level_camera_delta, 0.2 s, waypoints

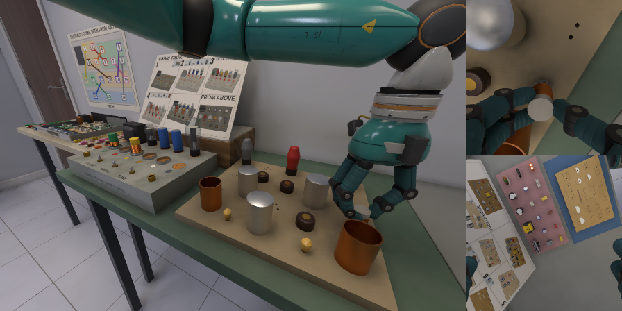R 383 -99 -241, 0 100 1, -66 -1 75, 126, tips 0 -75 146, 12 74 147, -12 74 147. L 208 187 219, 0 100 0, 100 0 -7, 13, tips 0 15 143, 12 -16 145, -12 -16 145. Base. Head 49 23. Camera 234, 0 39 92, 100 0 0

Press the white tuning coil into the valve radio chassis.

R500500500 L501479500500500500487t500474486i500523490m500522490 B500500500
